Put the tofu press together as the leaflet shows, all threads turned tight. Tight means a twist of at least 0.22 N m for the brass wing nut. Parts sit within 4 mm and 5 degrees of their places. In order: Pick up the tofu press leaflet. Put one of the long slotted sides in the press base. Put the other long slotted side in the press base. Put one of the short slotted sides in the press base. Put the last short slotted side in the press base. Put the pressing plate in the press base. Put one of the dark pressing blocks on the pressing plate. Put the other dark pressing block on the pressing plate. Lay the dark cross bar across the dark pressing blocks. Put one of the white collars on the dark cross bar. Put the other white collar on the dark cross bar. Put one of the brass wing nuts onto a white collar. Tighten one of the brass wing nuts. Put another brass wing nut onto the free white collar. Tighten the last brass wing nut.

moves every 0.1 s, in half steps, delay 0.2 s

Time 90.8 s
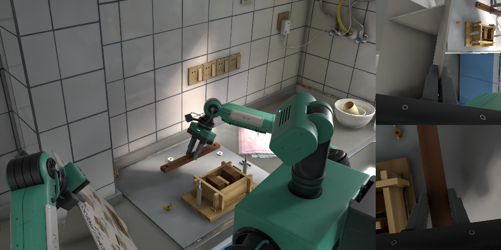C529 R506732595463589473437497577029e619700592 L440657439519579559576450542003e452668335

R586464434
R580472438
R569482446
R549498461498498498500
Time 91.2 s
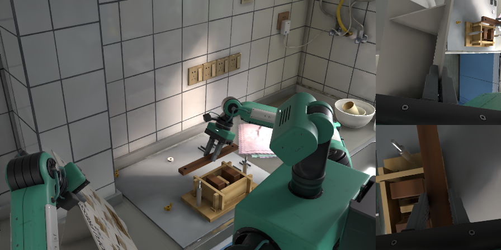C529 R526723579464588470435500576029e636695590 L440657439519579559576450542003e452668335

R529510477
R512510490498500500500
hold
hold
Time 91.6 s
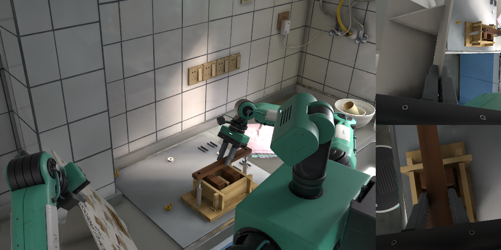C529 R536722571465588469435501576029e646691587 L440657439519579559576450542003e452668335

hold
R502504500500500498500
R502512502
R502514500
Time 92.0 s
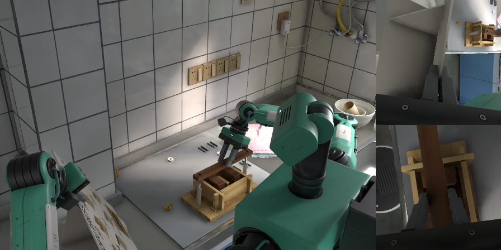C529 R537723570465588469435501576029e647691586 L440657439519579559576450542003e452668335

R504512500
R504514498
R502518498
R502522500
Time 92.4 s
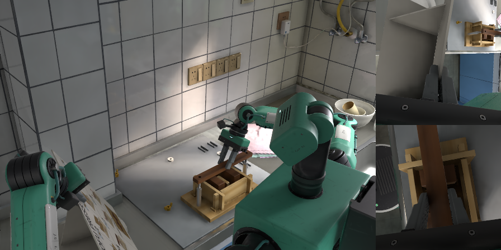C529 R537726571466589469435502576029e647691586 L440657440519579559576450542003e452668335

R502524500
R502524500
R502522498
R502516498
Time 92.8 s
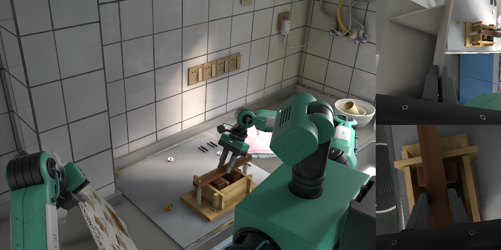C529 R537731571466589468435502576029e648692586 L440657439519579559576450542003e452668335

R502510500
R502504500
hold
hold
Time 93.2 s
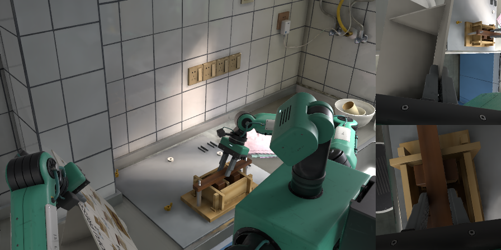C529 R537735571466589468435502576029e648693585 L440657439519579559576450542003e452668335

R500502500500500500511
hold
hold
hold
R506490500
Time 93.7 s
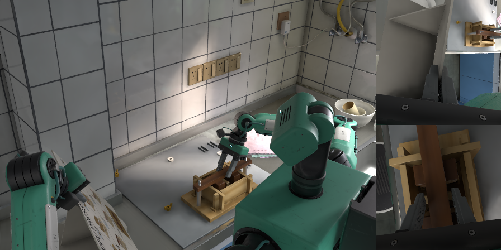C529 R537735571466589468435502576040e648693585 L440657439519579559576450542003e452668335

R512476506
R512466514
R505464524
R489472542
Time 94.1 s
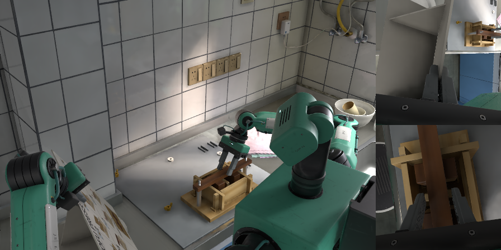C529 R538732572466589468435502576040e649692585 L440657439519579559576450542003e452668335

R466488559500500498500
R448504569502502498500
R438516572502502498500
R434522574504502498500
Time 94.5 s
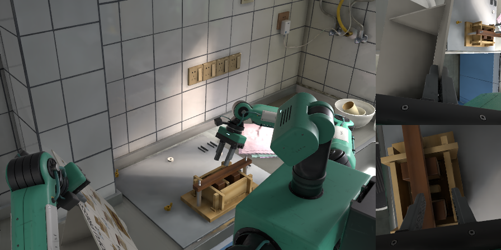C529 R535728580466589468435502576040e645693587 L440657439519579559576450542003e452668335

R432524574504502496500
R432526570504504496503e412514514
R436526564504504498500
R442522558504502498500
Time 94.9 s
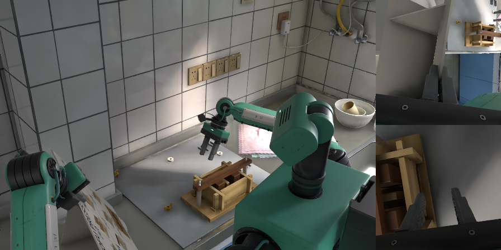C529 R519733597468590470436503577041e628700591 L440657440519579559576450542003e452668335

R451520549504502498500
R451520551504502498500
R444522561504502498500
R438526570506502498503
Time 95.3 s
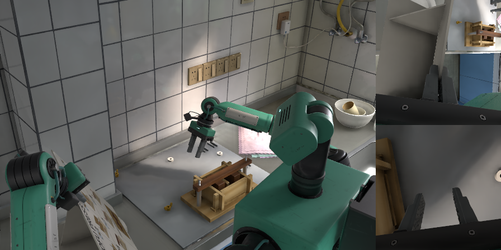C529 R509738608469591472437503578043e612701592 L440657439519579559576450542003e452668335

R436528574506504498500
R440532572
R444536569504502498500
R455536553
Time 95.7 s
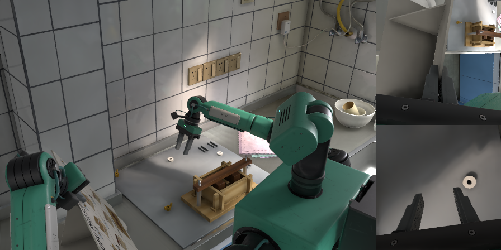C529 R494744624471592475439502579046e594701591 L440657439519579559576450542003e452668335

R471532529
R488524512
R498512504
hold
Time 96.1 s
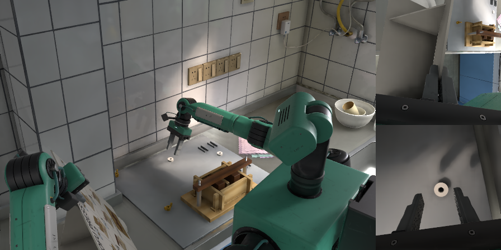C529 R486751633471593476439502579046e574698587 L440658439519579559576450542003e452668335

hold
hold
R498508498
R494520494
R492528492
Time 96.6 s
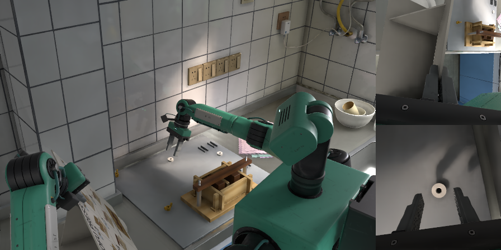C529 R485752633471593477439501579046e573699586 L440657439519579559576450542003e452668335

R494528492
R494524492
R496518494
R500508496
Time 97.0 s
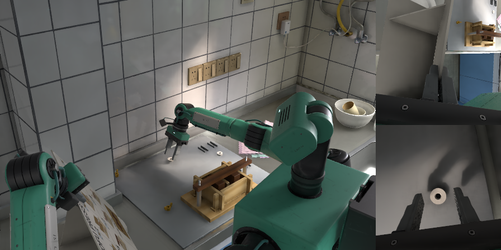C529 R483758632471593477439501579046e570700585 L440657439519579559576450542003e452668335

hold
hold
R504498500500500500460
R502498498500500500460
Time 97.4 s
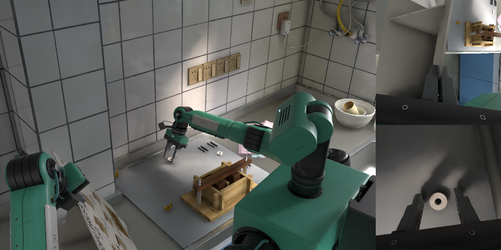C529 R483760631471593477439501579046e570702584 L440657439519579559576450542003e452668335

R502498498500500500460
R504498498500500500475
hold
hold
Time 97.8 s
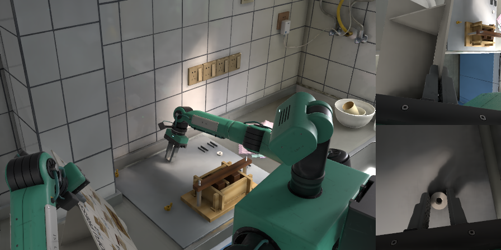C529 R483760631471593477439501579025e569701584 L440657439519579559576450542003e452668335

R502496498
R502482498
R504466494
R513454478500504502500
R521452457500508502500
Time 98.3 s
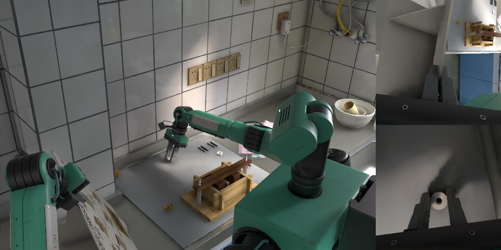C529 R483759631471593477439501579025e570701584 L440657439519579559576450542003e452668335

R534450435500516500500
R538450417500522500500
R542454407498526500500
R542458407498528500500
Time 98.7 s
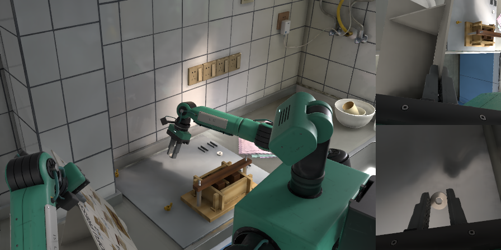C529 R486750623470593479444500583025e584702589 L440657439519579559576450542003e452668335

R540462411498528500500
R536464417498526502500
R528466425498524502500
R524466429498522500500
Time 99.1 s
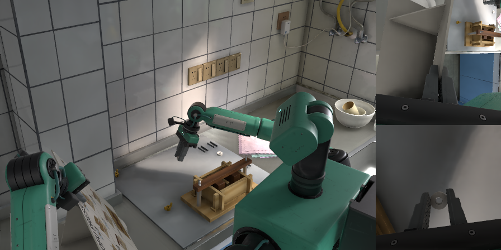C529 R494741605466593486461500592025e603702592 L440657439519579559576450542003e452668335

R526466423498524500500
R530462413498526500500
R533460405500528500500
R533460403500528500500
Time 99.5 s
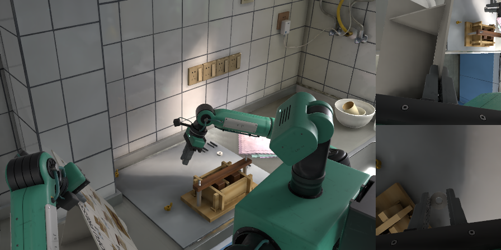C529 R500734589464593491478500598025e611701592 L440657439519579559576450542003e452668335

R535464405498528500500
R535466405498526500500
R532472411498518498500
R528480421500510498500
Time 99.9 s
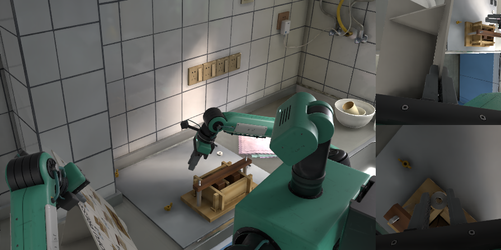C529 R505727572463593498496500600025e614699592 L440657439519579559576450542003e452668335

R520498442
R511510466500502500500
R506510488
hold
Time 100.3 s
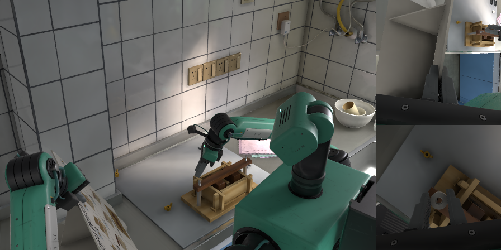C529 R512723553463593503507500600025e610699593 L440657439519579559576450542003e452668335

R502500500
hold
hold
R502504500498500500500
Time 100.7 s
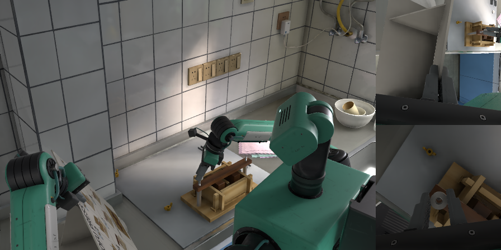C529 R512724551463593503508500600025e610700592 L440657439519579559576450542003e452668335

R502510500
R502512500
R502512500
R504516500
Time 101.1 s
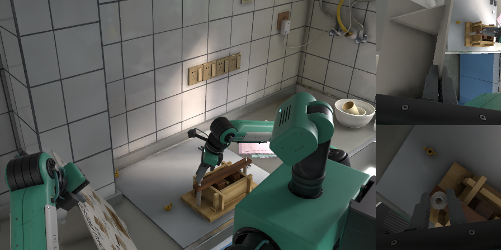C529 R512725551463593502508501600025e610701592 L440657439519579559576450542003e452668335

R504518500
R502518500500500502500
R502514500
R502512500
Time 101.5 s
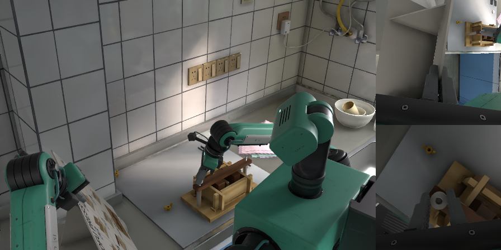C529 R512729551463593502508501600025e611702592 L440657439519579559576450542003e452668335

R502508500
R502504500
hold
hold
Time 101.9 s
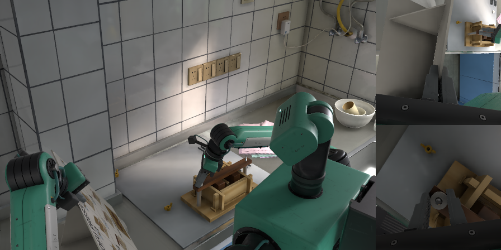C529 R512732551463593502508501600025e612703591 L440657439519579559576450542003e452668335

R502502498500500500511
hold
hold
hold
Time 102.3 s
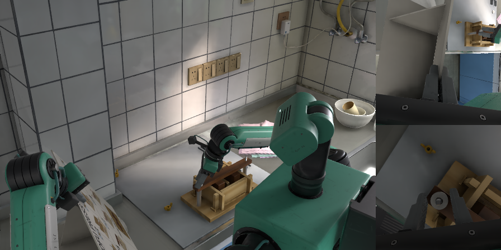C529 R512732551463593502508501600036e612704591 L440657439519579559576450542003e452668335

R506492500
R512478500
R520464507
R526464517
R529474539500504500500
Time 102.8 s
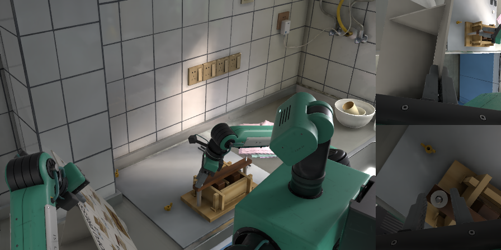C529 R513730551463593502508501600036e613703592 L440657439519579559576450542003e452668335

R532490567500512502500
R534504587502522502500
R532514593502530502500
R528522593504534504500
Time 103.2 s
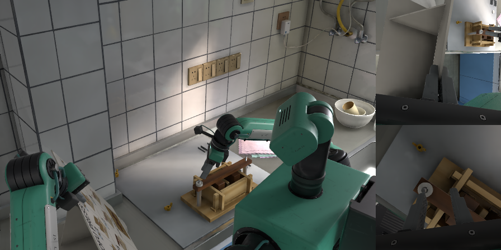C529 R518725559463593503512501599036e621699592 L440657439519579559576450542003e452668335

R526524593504536504500
R526526593504536504504
R526526593504536504500
R526526591504536504500
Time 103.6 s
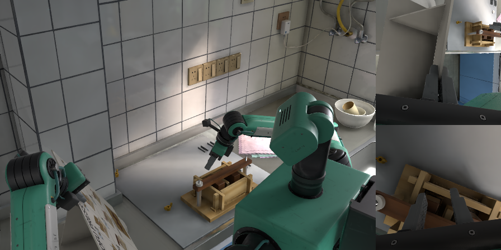C529 R523729579463592514534500594036e633697590 L440657439519579559576450542003e452668335

R526526589504536504500
R526528589504536504503
R526530589504536504500
R526530591504536504500e506500498
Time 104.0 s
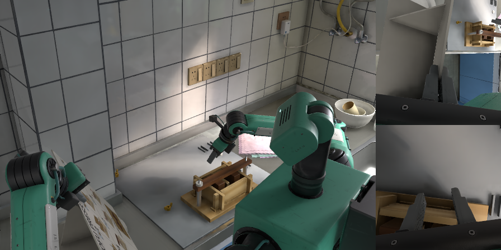C529 R528735598465590525557499582040e640696588 L440657439519579559576450542003e452668335

R528526591504536504500
R530520591504536504503
R532520589504536504500
R532522587504534504500
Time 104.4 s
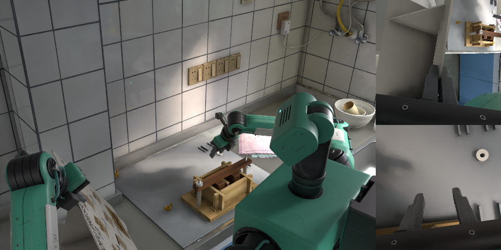C529 R533741617471589536577499564043e642696587 L440657439519579559576450542003e452668335

R532528585502528504500
R524530573502518502500
R513532546502508500500
R505524520502504500500
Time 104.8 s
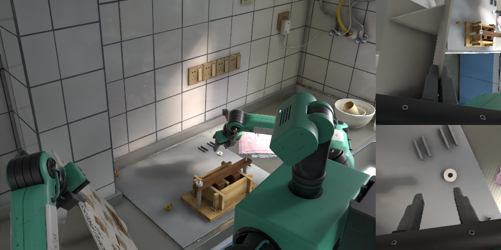C529 R540747636478587543590500544046e641698587 L440657439519579559576450542003e452668335

R502512506
R502500500
hold
hold
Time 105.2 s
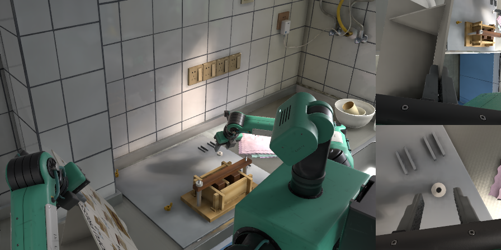C529 R541752642480587545592500540046e640700587 L440657440519579559576450542003e452668335

hold
hold
R500498498
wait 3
R498508504
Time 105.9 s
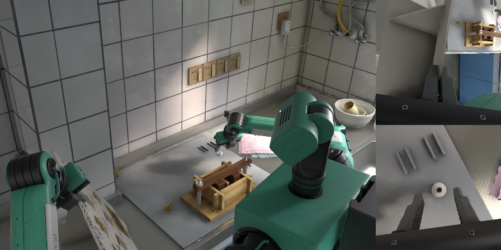C529 R541752642480587545591500540046e640700587 L440657439519579559576450542003e452668335

R496518510
R496526514
R496528516
R496524512
R498518508
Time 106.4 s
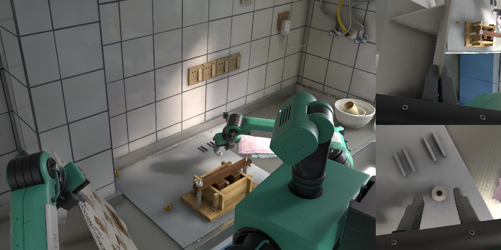C529 R540755644480587545592500540046e638702587 L440657439519579559576450542003e452668335

R500508504
hold
hold
R502496498500500500460
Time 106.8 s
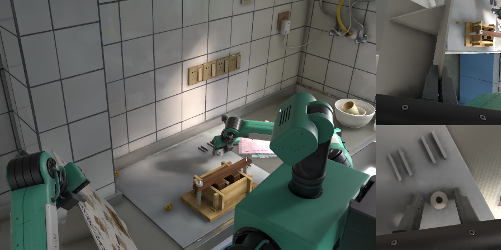C529 R539760646480587545591500540046e637704587 L440657440519579559576450542003e452668335

R502498498500500500460
R500498498500500500460
R500498500500500500476
hold
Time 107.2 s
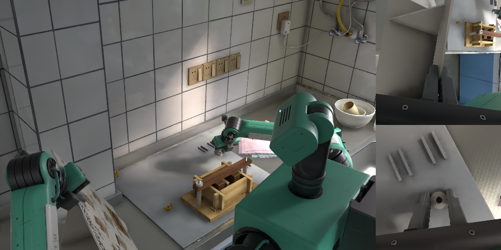C529 R539759646480587545591500540024e637703587 L440657439519579559576450542003e452668335

hold
R502496498
R502482496
R504464492
R511446474
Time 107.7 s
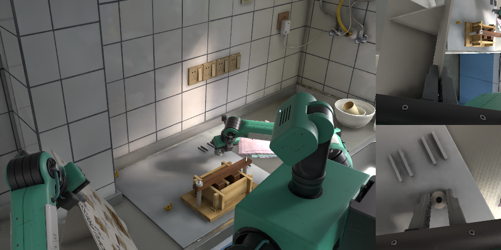C529 R539759646480587545591500540023e636704587 L440657440519579559576450542003e452668335

R521438453
R530436431500498500500
R536438417e552456489
R536442409
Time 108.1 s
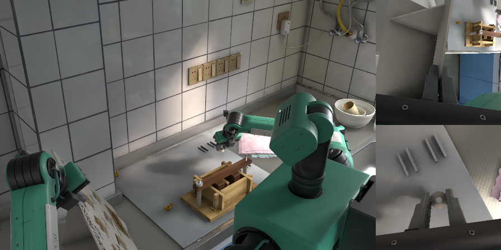C529 R541750641480587545591500540023e640700587 L440657440519579559576450542003e452668335

R534444407
R535446405498498500500
R536446407
R538444409500498500500
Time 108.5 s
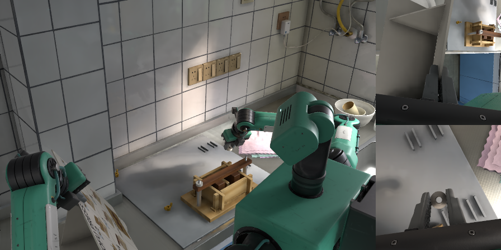C529 R548738623480587545591500541023e651691584 L440657439519579559576450542003e452668335

R540444411
R538454417
R532468427
R521490449
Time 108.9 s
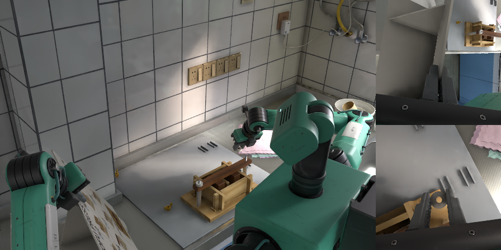C529 R554728607479587545591500542023e660683581 L440657439519579559576450542003e452668335

R513506470
R506510488
hold
hold
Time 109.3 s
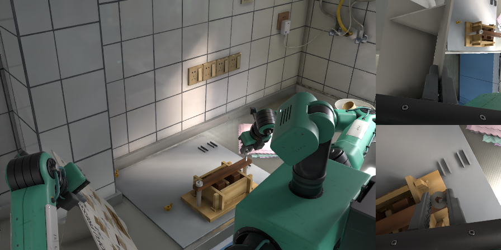C529 R560723593479587545591500542023e664680578 L440657439519579559576450542003e452668335

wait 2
R502504500
R502508498
R504510498
R502510498
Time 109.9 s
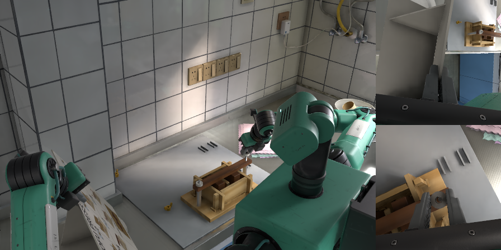C529 R560724593479587545591500542023e664680578 L440657439519579559576450542003e452668335

R502514500
R502518500
R502518500
R502516498
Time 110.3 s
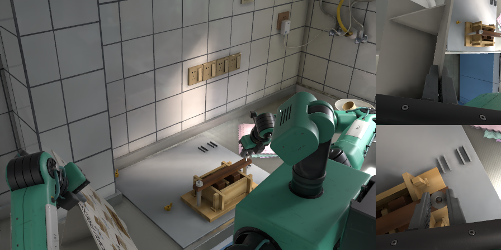C529 R560727593479587545591500542023e664680578 L440657439519579559576450542003e452668335

R502512498
R502508498
hold
hold
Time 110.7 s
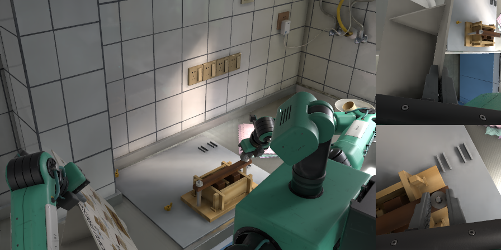C529 R561731593479587545591500542023e664680578 L440657439519579559576450542003e452668335

R502502500500500500513
hold
hold
hold
